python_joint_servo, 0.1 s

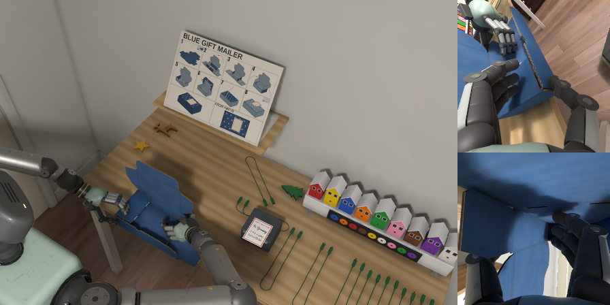R joints 79 53 -116 104 -3 7 -30, 562 -82 820, 35 77 -53, -93 34 -12, 55, tips 0 -37 145, 23 36 146, 0 36 146, -23 36 146. L joints 80 65 -114 118 -14 12 91, 453 94 848, 15 -82 -55, -63 35 -69, 45, tips 0 32 145, 23 -30 147, 0 -31 146, -23 -31 147. Torso joints 687. Base. Camera -123 -682 2243, 57 32 -75, 52 -85 3
right.servo_j([1.374, 0.926, -2.028, 1.810, -0.044, 0.119, -0.519])
right.gripper.move(0.055)
right.move_thumb(0.000, -0.037, 0.145)
right.move_index(0.023, 0.036, 0.146)
right.move_middle(0.000, 0.036, 0.146)
right.move_ring(-0.023, 0.036, 0.146)
left.servo_j([1.402, 1.126, -1.988, 2.061, -0.251, 0.214, 1.592])
left.gripper.move(0.045)
left.move_thumb(0.000, 0.032, 0.145)
left.move_index(0.023, -0.030, 0.147)
left.move_middle(0.000, -0.031, 0.146)
left.move_ring(-0.023, -0.031, 0.147)
torso.move(0.687)
base.move(0.000, 0.000, 0.000)

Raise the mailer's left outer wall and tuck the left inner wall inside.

right.servo_j([1.343, 0.911, -2.040, 1.794, -0.019, 0.094, -0.548])
right.gripper.move(0.053)
right.move_thumb(0.000, -0.034, 0.145)
right.move_index(0.023, 0.047, 0.149)
left.servo_j([1.487, 1.086, -1.998, 2.082, -0.400, 0.146, 1.598])
left.move_index(0.023, -0.030, 0.146)
left.move_ring(-0.023, -0.027, 0.146)
torso.move(0.689)
